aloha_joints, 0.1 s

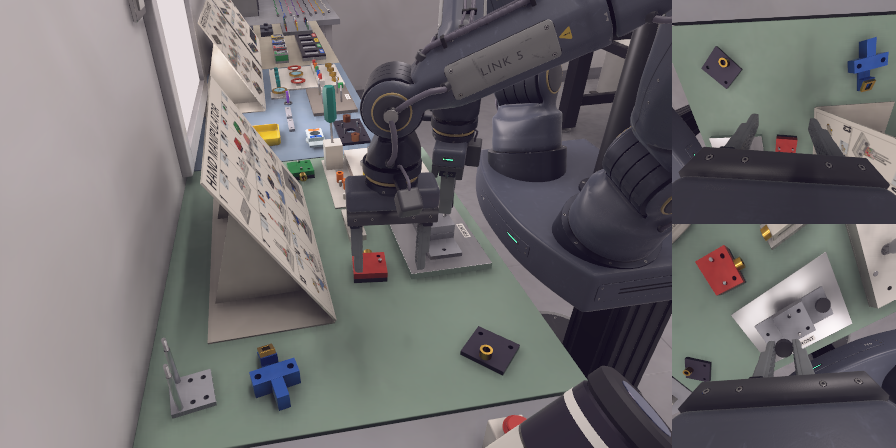R joints -36 39 18 105 -28 58 -84, 318 73 879, 0 0 -100, -43 -90 1, 24. L joints 8 22 12 98 -28 64 -80, 458 244 907, 0 0 -100, 99 -12 0, 72. Torso joints 430. Base. Camera 587 753 1323, -10 -82 -56, -99 14 -4
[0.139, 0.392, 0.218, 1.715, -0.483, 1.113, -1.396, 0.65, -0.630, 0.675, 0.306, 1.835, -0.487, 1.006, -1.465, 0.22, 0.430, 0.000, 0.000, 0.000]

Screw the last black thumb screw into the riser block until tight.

[0.139, 0.391, 0.218, 1.715, -0.482, 1.113, -1.396, 0.65, -0.609, 0.796, 0.362, 1.784, -0.586, 0.976, -1.713, 0.00, 0.430, 0.000, 0.000, 0.000]
